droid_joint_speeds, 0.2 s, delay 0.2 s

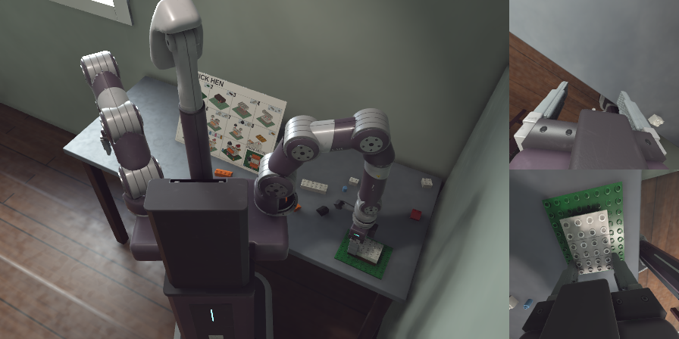R joints 97 21 41 114 -2 4 25, 29 -457 45, 0 -1 -100, -87 49 0, 62. L joints 27 29 23 102 0 26 -27, 392 359 100, 0 0 -100, 0 -100 0, 94. Torso joints 662. Base. Camera -713 -119 1252, 66 -1 -75, -1 -100 0

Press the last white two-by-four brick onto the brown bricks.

[0.00, 0.00, 0.01, 0.00, -0.02, 0.00, 0.02, 0.20, 0.00, 0.00, 0.00, 0.00, 0.00, 0.00, 0.00, 0.00, 0.000, 0.000, 0.000, 0.00]
